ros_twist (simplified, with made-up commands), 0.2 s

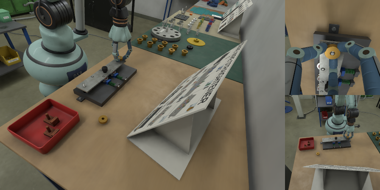R 302 40 63, 0 0 -100, 92 -39 0, 23, tips 0 -19 146, 17 9 147, -17 12 146. Base. Camera 650 -495 423, -26 68 -68, 88 45 12

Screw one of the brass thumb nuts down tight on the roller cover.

twist: {linear: {x: 0.002, y: 0.000, z: 0.000}, angular: {x: 0.00, y: 0.00, z: -2.05}}
gripper: {position: 0.009}
thumb: {thumb_x: 0.000, thumb_y: 0.000, thumb_z: 0.000}
index: {index_x: 0.000, index_y: 0.000, index_z: 0.000}
middle: {middle_x: -0.008, middle_y: -0.006, middle_z: -0.001}
cmd_vel: {linear: {x: 0.000, y: 0.000}, angular: {z: 0.00}}
